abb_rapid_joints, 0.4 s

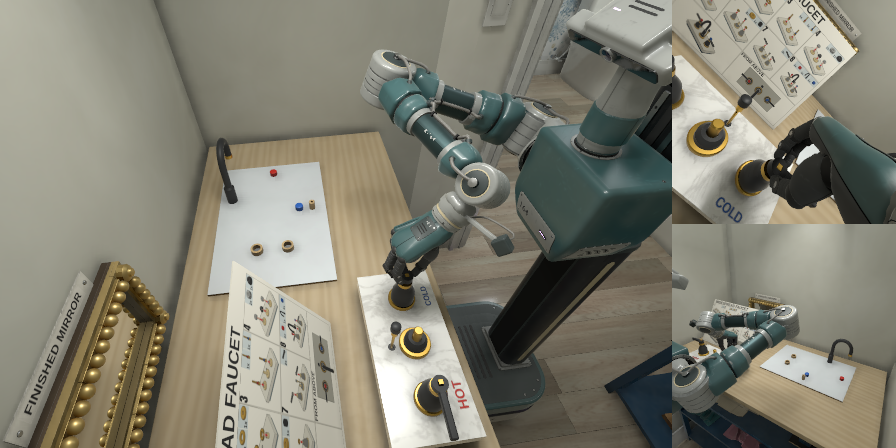R joints 108 16 -93 129 67 -91 103, 391 85 143, 4 -3 -100, 98 18 4, 17, tips 15 30 124, 24 63 125, 7 61 125, -10 42 56, -22 42 51. Torso joints 578. Base. Camera 566 456 717, -7 -67 -74, -99 12 -2
MoveAbsJ [108.4,16.5,-93.1,129.2,67.3,-91.4,102.6], vmax, fine, tool0;
g_MoveTo 17.4;
Set_thumb [15.1,29.8,123.8];
Set_index [23.8,63.1,125.0];
Set_middle [6.8,61.4,125.1];
Set_ring [-9.8,42.4,55.9];
Set_little [-21.8,41.5,51.1];
Set_torso [577.6];
Set_base [0.0,0.0,0.0];

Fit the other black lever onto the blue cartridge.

MoveAbsJ [107.5,16.2,-94.0,129.3,65.9,-91.2,102.8], vmax, fine, tool0;
g_MoveTo 2.6;
Set_thumb [16.0,35.9,122.3];
Set_index [23.3,59.1,124.5];
Set_middle [6.3,57.9,124.1];
Set_ring [-9.9,41.9,56.3];
Set_little [-21.5,41.5,51.1];
Set_base [0.0,0.1,0.0];
